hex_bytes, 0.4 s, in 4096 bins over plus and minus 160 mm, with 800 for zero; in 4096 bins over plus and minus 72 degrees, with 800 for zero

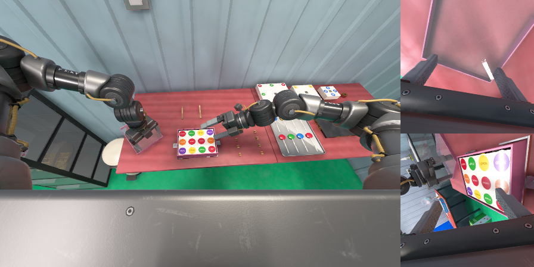R 43 485 291, -85 53 -5, 53 85 4, 100. L -243 571 301, 0 100 0, 62 0 79, 105. Base. Head 0 60. Camera 599, 0 86 51, 100 0 0

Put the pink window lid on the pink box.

7FC7E182580081880F1877FD8067298008008000C6800800800800800
